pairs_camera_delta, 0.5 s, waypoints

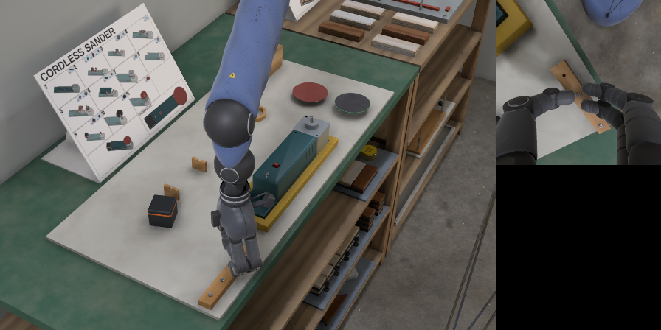R -24 201 1521, 0 77 63, 39 58 -71, 9, tips 0 -17 159, 15 15 160, -15 15 160. Base. Camera 1158, 0 -77 -63

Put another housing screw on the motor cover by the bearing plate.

position x=+1 y=+8 z=+7 rotation rx=-0.1 ry=-0.4 rz=-0.4 grip=-1 thumb thumb_x=+0 thumb_y=+0 thumb_z=+0 index index_x=+0 index_y=+1 index_z=+0 middle middle_x=+0 middle_y=+0 middle_z=-1
